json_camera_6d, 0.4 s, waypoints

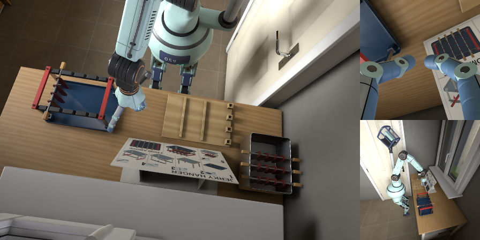R -175 -44 806, -15 36 92, 41 87 -28, 79, tips 0 -16 147, 13 8 147, -97 56 127. Base. Camera 993, 10 -30 -95
{"arm": {"position": [-0.175, -0.044, 0.806], "rotation": [0.900, -0.337, 0.275, 0.410, 0.869, -0.276], "gripper": 0.079, "thumb": [0.000, -0.016, 0.147], "index": [0.013, 0.008, 0.147], "middle": [-0.097, 0.056, 0.127]}, "base": [0.000, 0.000, 0.000]}

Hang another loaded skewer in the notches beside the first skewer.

{"arm": {"position": [-0.035, 0.003, 0.827], "rotation": [0.978, -0.083, 0.192, 0.145, 0.929, -0.340], "gripper": 0.079, "thumb": [0.000, -0.016, 0.147], "index": [0.013, 0.008, 0.147], "middle": [-0.098, 0.056, 0.126]}, "base": [0.000, 0.000, 0.000]}
